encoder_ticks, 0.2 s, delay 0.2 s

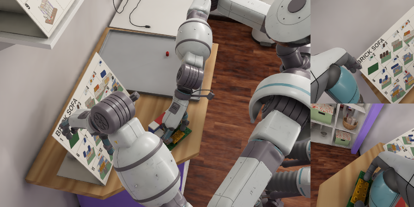R joints 132 9 -100 120 70 -50 46, 442 280 37, -8 -3 -100, 24 97 -5, 36, tips 23 18 140, 24 95 139, 9 56 79. L joints 52 75 27 108 79 -100 12, 579 605 303, 0 0 -100, -100 0 0, 119, tips 21 14 152, 30 -130 154, 6 -130 154. Torso joints 292. Base. Camera 107 1063 1183, 32 -58 -75, -87 -49 1
3552,2146,908,3414,2846,1479,2568,36,23,18,140,24,95,139,9,56,79,2645,2906,2354,3281,2944,910,2179,119,21,14,152,30,-130,154,6,-130,154,292,0,0,2048

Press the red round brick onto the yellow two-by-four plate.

3596,2168,943,3422,2918,1470,2539,41,21,16,145,22,99,147,9,55,90,2648,2910,2351,3281,2947,911,2181,119,21,14,152,30,-130,154,6,-130,154,290,0,0,2048
